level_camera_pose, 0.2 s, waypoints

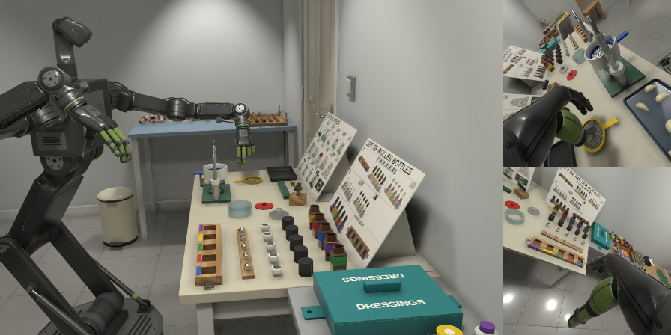R -387 284 1139, -1 100 0, 98 1 -18, 96, tips 15 -12 123, 21 106 124, 4 106 125, -13 107 122, -28 104 102. L -59 506 1850, -1 100 1, -9 -1 100, 29, tips 15 -25 125, 24 -69 126, 7 -70 125, -10 -40 66, -22 -39 59. Base. Camera 597, -1 28 96, 100 3 0
R403571535499600500598501482096t500500500i500500500m500500500r500500500l500500500 L485627712499600501491499600029t500500500i500500500m500500500r500500500l500500500 B500500500

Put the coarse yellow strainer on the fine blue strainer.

Lt500501500
